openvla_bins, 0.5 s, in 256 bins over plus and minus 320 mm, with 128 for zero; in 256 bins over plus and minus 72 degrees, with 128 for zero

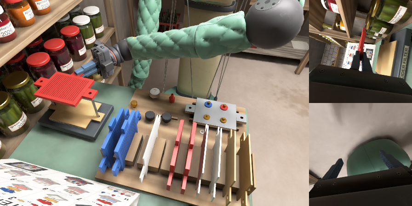R -100 126 1564, 46 43 78, -10 -85 53, 110. L -257 -99 699, -72 52 -46, 1 67 74, 8. Base. Camera 1441, -1 -67 -74

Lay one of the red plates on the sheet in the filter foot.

128 128 128 128 128 128 255 129 131 131 127 127 127 1 128 128 128
